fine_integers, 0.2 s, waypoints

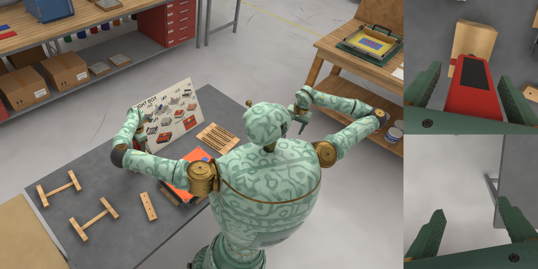R 320 -312 310, -1 1 -100, 72 69 0, 66. L 501 430 160, -1 1 -100, -93 -38 1, 73. Base. Camera -502 430 1305, 65 -22 -73, -26 -96 5
32047,-31198,31004,-12264,-28823,-49,6642,50077,42990,16035,-26056,17481,248,7289,0,0,0

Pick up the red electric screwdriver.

32022,-31208,31006,-12265,-28823,-49,6642,50057,42909,15688,-26038,17474,203,7289,0,15,0
